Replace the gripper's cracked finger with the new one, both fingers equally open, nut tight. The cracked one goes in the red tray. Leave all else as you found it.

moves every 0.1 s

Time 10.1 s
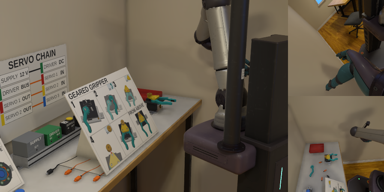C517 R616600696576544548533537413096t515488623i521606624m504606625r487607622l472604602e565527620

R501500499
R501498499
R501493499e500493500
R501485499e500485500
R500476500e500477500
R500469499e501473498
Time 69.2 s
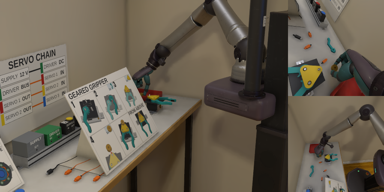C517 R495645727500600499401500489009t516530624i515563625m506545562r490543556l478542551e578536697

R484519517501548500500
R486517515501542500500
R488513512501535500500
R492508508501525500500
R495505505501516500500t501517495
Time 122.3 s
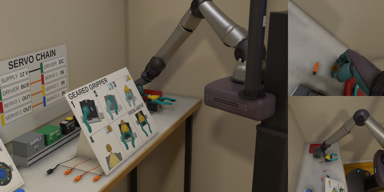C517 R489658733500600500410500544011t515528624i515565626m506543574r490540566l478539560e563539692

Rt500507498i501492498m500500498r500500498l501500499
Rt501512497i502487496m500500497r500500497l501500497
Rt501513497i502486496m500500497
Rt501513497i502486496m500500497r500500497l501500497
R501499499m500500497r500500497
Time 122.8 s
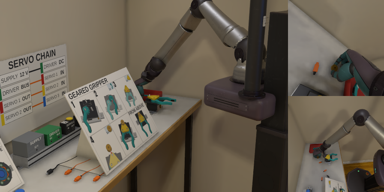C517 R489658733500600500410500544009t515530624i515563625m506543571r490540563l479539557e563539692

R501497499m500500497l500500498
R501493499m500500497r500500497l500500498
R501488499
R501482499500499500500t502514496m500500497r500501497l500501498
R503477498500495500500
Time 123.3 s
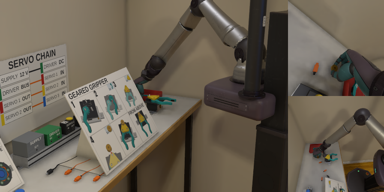C517 R489656732500600500410500544009t515529624i515563625m506544567r490540559l479540554e563536691

R505473496500489500500m500500497r500501498l500501498e508483494
R508471492500480500500e517484499
R511470489500470500500e523487503
R514470486500462500500m500501499r500501499l500501499e526491506
R517471484500456500500e525496508
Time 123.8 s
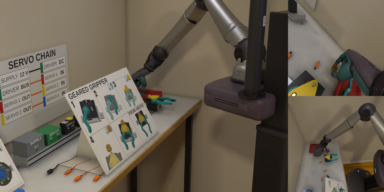C517 R492645729500600500401500517009t515530624i515563625m506544564r490541557l478541552e569530691

R518474483499453501500e520500508
R519479482499451501500r499502499
R519485482499451500500
R519491481499450500500
R519495482499451500500
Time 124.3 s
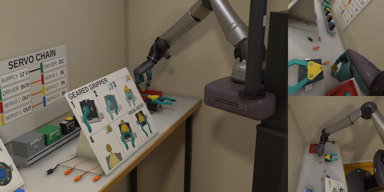C517 R499637722500600501412500453009t515530624i515563625m506545563r490543556l478542551e575531694

R519498482499452500500
R517499484499456500500
R515500485500461499500
R511500489500470499500
R507500492500480499500
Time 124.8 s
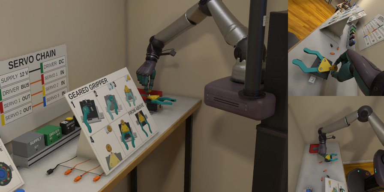C517 R505637716500600500452500412009t515530624i515563625m506545563r490543556l478542551e572537696

R504499496499489500500
R503499497499495500500
hold
hold
hold
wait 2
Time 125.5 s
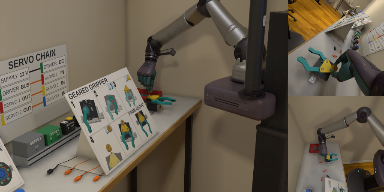C517 R506637715500600500461500408009t515530624i515563625m506545563r490543556l478542551e571538696

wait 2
R501500500
R501501500
R501502500
R501503499
R501504499
R501505499
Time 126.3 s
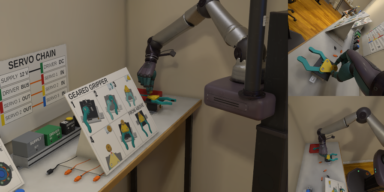C517 R506638715500600500461500408009t515530624i515563625m506545563r490543556l478542551e571539696

R500505500
R500505500
R500505500
R501504499
R501503499
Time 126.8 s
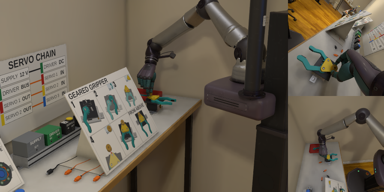C517 R506640715500600500461500408009t515530624i515563625m506545563r490543556l478542551e570540697

hold
hold
R501501500500511500500t502515495i502484495
R501501499500525500500t503516495i503484495
R501501499501542500500
R501501499501555500500t502516495
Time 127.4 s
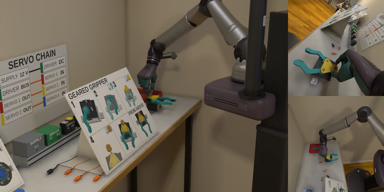C517 R506641715500600500443500418009t515530624i516563625m506545563r490543556l478542551e574537696

R501501499500564500500e526463486
R501501499500568500500
R501501499500569500500
R502501499500569500500
R502501499501569500500
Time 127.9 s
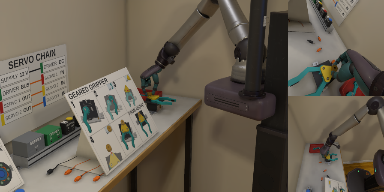C517 R506641715500600500400500492009t515529624i516562625m506545563r490543556l478542551e582523690

R502501499501569500500
R502501499501569500500e486488486
R502501499501570500500t504517495i501486495e475493486
R502501499500570500500
R502501499500569499500
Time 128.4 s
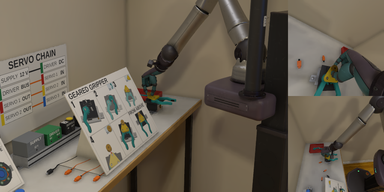C517 R506641716499600500435500576010t514528624i515561625m506545563r489543556l478542551e577518684

R502501498500569499500e457508489
R502501498501569499500
R502501498501569499500
R502501498500569499500t505518495i502487496
R501500498500569499500
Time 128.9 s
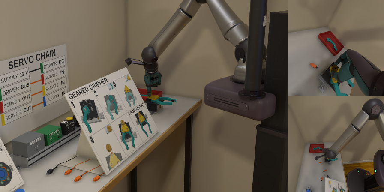C517 R506641716499600500523500597010t514528624i515561625m506545563r489543556l478542551e561523681

R501501498499569499500
R501501498499569499500
R501501498499569499500
R500501498500569499500
R500501498500568499500
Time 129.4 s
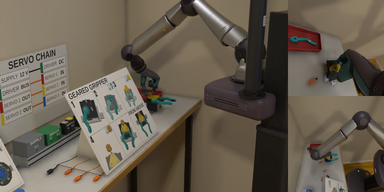C517 R506641715500600500592500539009t515529624i515562625m506545563r489543556l478542551e550537683

R500501499500560500500
R501501499500549500500
R501501500499532500500
hold
R501501500
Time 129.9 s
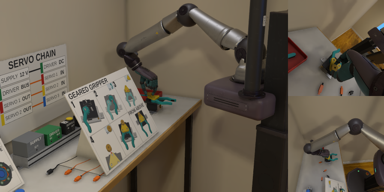C517 R506641715501600500598499478009t516530624i515563625m506545563r489543556l478542551e548547687

hold
hold
R501501500500494501500t502512496i502488496
R501501500500485501500t501504499i501496499
R501500500500470501500t500499500i500501500
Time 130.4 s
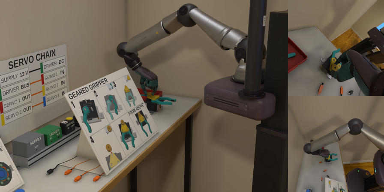C517 R506641715500600500598500482009t516530624i515563625m506545563r489543556l478542551e548546687

R501500500500457500500t500497500i500503500
R501500500500444500500t500495500i500505500
R501499499500436500500t499494500i500506500m500501503r500498504l501498502
R501498499500431500500i500504500m500500506r500499504l501497503
R501498499500429500500t499498500r500498507l500499504
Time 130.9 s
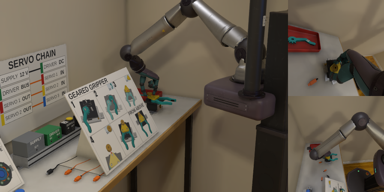C517 R506641716500600500586500552020t516523624i515571625m506545566r490541559l478540553e551535683

R501499499500429500500t499500500m500500506r500500504l500499503
R501499498500429500500r500500504
R501499498500429501500i500499500r500500502l501500502
R501499498500429501500m500500502r500500502l501500502
R502499498500429501500r500500502
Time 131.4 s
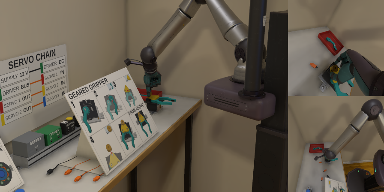C517 R506641716500600500505500600020t515523624i515571625m507545572r490541564l479539557e564522682

R502499498500429501500l500500502
R502499498499429500500m500499501r500499501
R502499498499429500500l500500502
R502499499499430500500m500499501
R502499500499430501500
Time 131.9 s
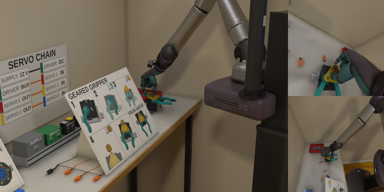C517 R505641715501600500420501560019t515523624i515570625m507544574r490540566l478539560e578517684

R503499501499430501500e519519521
R503500502499429501500
R503499502499429501500
R503499502499429501500e488535521
R503499502499430501500
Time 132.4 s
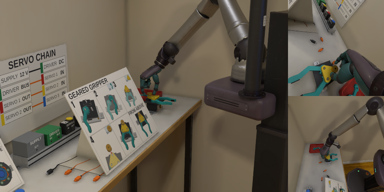C517 R506641715500600500406500467019t515523624i515570625m507543574r490540566l478539560e582526692

R502500502499431500500
R501500502499440500500
R500499502500451500500
R500499501500469500500
hold
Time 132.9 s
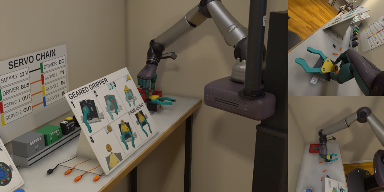C517 R506641715500600500457500410019t515523624i515570625m507543574r490540566l478539560e572539697

hold
hold
hold
R501499500t500504500i500495500
hold
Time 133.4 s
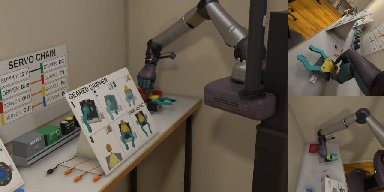C517 R506641715500600500461500408016t515525624i515568626m507543574r490540566l478539560e571540697

Ri500495500
Rt500503500i500495500
Rt500503500i500495500
Ri500499500
Ri501495499
Rt501508498i502489497m500500498r500500498l501500498
Rt501514496i502483494m500500497r500500497
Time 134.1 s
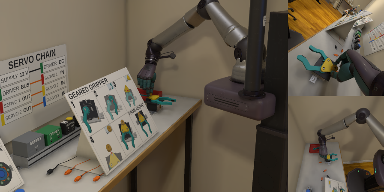C517 R506641715500600500461500408010t515528624i516563626m507543573r490540565l479539559e571540697

Rt501516495i502482493m500500497l501501497
R501500500500502500500i503482494m500500497r500500497l501501497
R501499500500511500500t501516495m500500497r500500497
R501499500500524500500m500500497r500500497l500500498
R501499500500541500500m500500497r500500497l500500498
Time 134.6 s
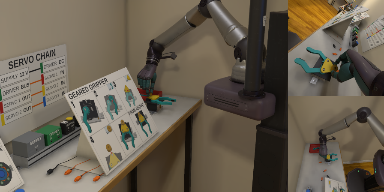C517 R506641715500600500448500414009t515529624i516563626m507544568r490540561l479540555e573539697

R500499500500555500500
R501499500500563500500t503516496m500500497r500501497l500501498e526463486
R501499500500567500500
R501499499501568500500m500500497l500501498
R502499499501568500500
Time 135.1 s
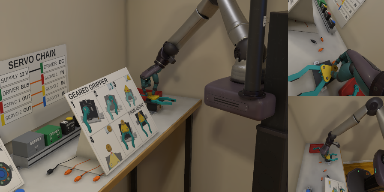C517 R506641715500600499401500484009t515528624i517562625m507544564r490541557l478541552e582526692

R502500499501568500500t502517495m500501498r500501499l500501499
R502500499501568500500
R502500499501568500500e482486484
R502499499501568500500t504517495r500501499e471490483
R502499499501568500500
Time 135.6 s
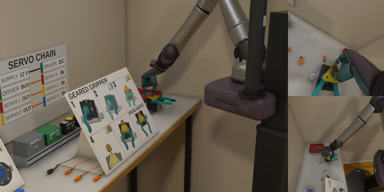C517 R506641716499600499429500570010t515528624i516562626m507545563r490542556l478542551e579518685

R501500499501568499500e457501483
R501500498501568499500
R501500498500568499500
R500499498500568499500
R500499498500568499500
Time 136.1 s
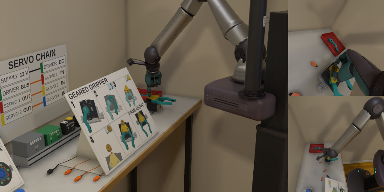C517 R506641716499600500514500599010t517528624i517561625m507545563r490542556l478542551e563520680

R499500498500568499500
R499500498500568499500
R499500498500569499500
R499500499500569500500
R499500499500568500500
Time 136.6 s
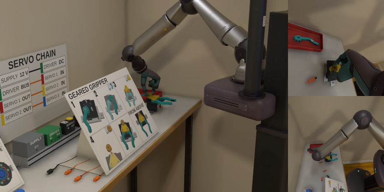C517 R506641715500600501589500546010t517528624i516561626m507545563r490542556l478542551e551533681

R499500499500566500500
R499500500499558500500
R499500500499548500500
R499499500499531501500
hold
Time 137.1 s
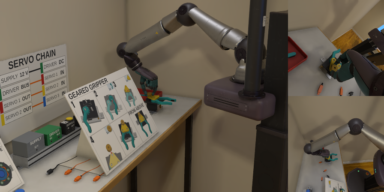C517 R506641715501600500598499479009t516529624i516562626m507545563r490542556l478542551e548546686

R500499500500506501500
hold
hold
hold
R500500500500493500500t501509498i501491498
R500500500500484500500t501500500i500499500
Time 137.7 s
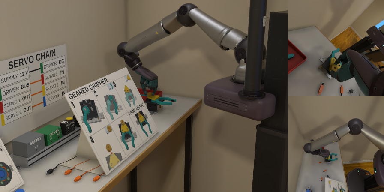C517 R506641715500600500597500477010t517529624i516562626m507545563r490542556l478542551e548546686

R500500500500470500500t500498500i500502500
R501500500500457500500t499495500i500503499
R501499500500444501500t499493500i500507499m500499503r500499502l500499501
R501499500500436501500t499496500i500507499m500499506r500497503l500500503
R501498500500431500500t499499500i499504500m500500507r500498506l500499504
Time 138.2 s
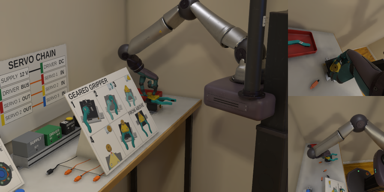C517 R506641715500600500594500535019t516523624i516570625m507544566r490541558l478541552e549537683

R501498499501430500500m499500506
R501498499500429500500i499499500m499500505r500500503l501497504
R501499498500429500500m500500504r500500502l501498503
R501499498500429500500r500500502l501499503
R501499498500429501500r500500502
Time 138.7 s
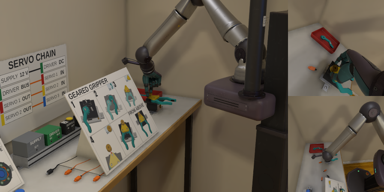C517 R506641716501600500524500597019t516523624i515571625m506544573r490540563l479539558e560523681

R501499498500429501500r500500502l500500502
R502500498499429501500r500500502
R503500498499430500500
R503500498499430500500
R503499499500430501500
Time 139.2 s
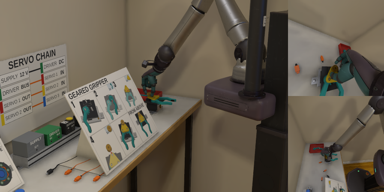C517 R505641715501600500433501574019t516523624i515571625m507544574r490540566l478539560e575517683

R503499500500429501500
R503499501499429501500e523520523
R503500502499429501500
R502500502499430501500e497530522
R502500503499430501500
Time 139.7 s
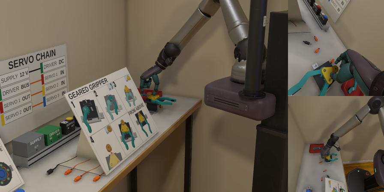C517 R506641714500600500401500486019t516523624i515571625m507544574r490540566l478539560e583524691

R502499503499430500500
R502499503499431500500
R502499502499440500500
R502500502499451500500
R501499501500469500500
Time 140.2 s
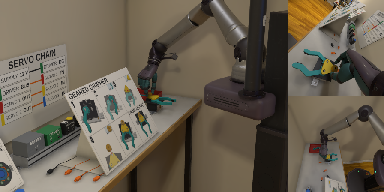C517 R506641715500600500449500414019t516523624i515571625m507544574r490540566l478539560e574538697

hold
hold
hold
R500500500
hold
hold
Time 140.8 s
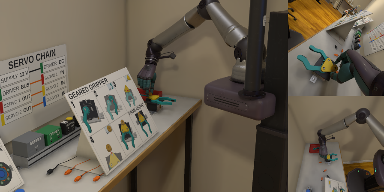C517 R506641715500600500461500408019t516523624i515571625m507544574r490540566l478539560e572541697

Rt499504500i500495500
hold
Rt500504500i500495500
Rt500504500i500495500
Rt500504500i500495500
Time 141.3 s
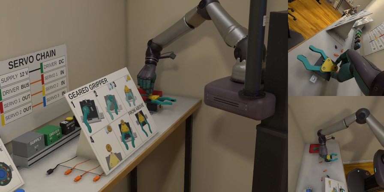C517 R506641715500600500461500408012t515528624i515565626m507544574r490540566l478539560e571541697

Rt500500499i500499500
Rt501506498i501493498m500500499r500500499l500500499
Rt501513497i502487496m500500497r500500497l501500497
R501499500500502500500t502517495i503484494
R501499500500511500500m500500497r500500497l501501497
R501499499500524500500t502517495i503484495m500500497r500500497l501501497
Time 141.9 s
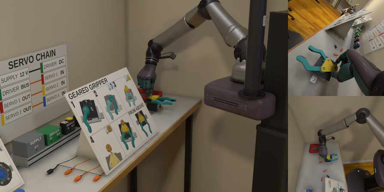C517 R506641715500600500456500410009t515530624i516564625m507544570r490540562l479539556e572540697

R501499499500541500500i502484495m500500497r500500497
R501499499500555500500m500500497r500500497l500500498
R501499499500563500500m500500497r500500497l500500498e526463486
R501499499500567500500
R501499499500569500500m500500497r500501498l500501498
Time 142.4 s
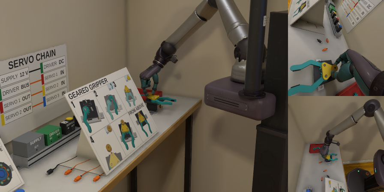C517 R506641715500600500406500465009t515529624i516563625m507544566r491540558l479540553e581529694

R501499499501569500500
R501499499501569500500
R501499499501569500500t503517495m500501498r499501499l500501499
R501499499501569500500e479484481
R501499499501569500500
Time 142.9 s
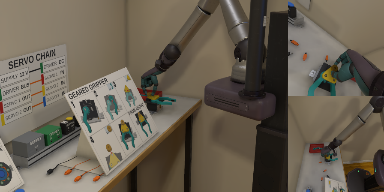C517 R506641716500600499417500555010t515529624i516563625m507545563r490541557l478541551e581519686

R501499499501569500500r500502499
R501499499501569499500
R501499499501569499500e455507485
R501499498501568499500
R501499498500568499500
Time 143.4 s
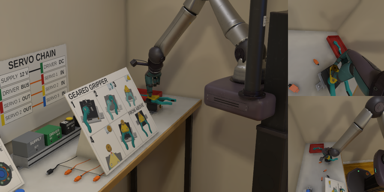C517 R506641716499600500495500600010t515529624i516562625m507545562r490543556l478541551e565519680

R501499498500568499500
R500499498500569499500
R500499498500569499500
R500499498500569499500
R500499499500569499500
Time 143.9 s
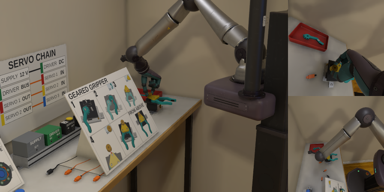C517 R506641715500600500578500563010t515529624i516563625m507545562r490543556l478541551e552530680

R500499499500569500500
R500499499500567500500
R500499499500559500500
R500499500499548500500
R500499500499531500500
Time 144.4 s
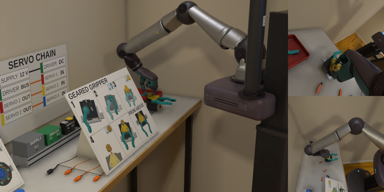C517 R506641715500600500599500486010t515529624i516563625m507545562r490543556l478541551e547544685

hold
R500499500500506500500
hold
hold
hold
R501499500500494501500t502508498i501492498
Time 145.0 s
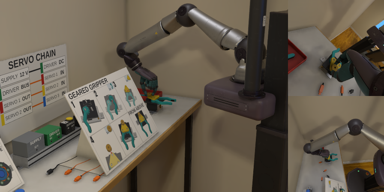C517 R506641715501600500597499477010t515530624i516564625m507545562r490543556l478541551e547547686

R501499500500485501500t500499500i500499500
R501499499500470500500t500498500i500502500
R501499499500457500500t499496500i500503500
R501499499500444500500t499496500i500504500
R501499499500436500500e510463486
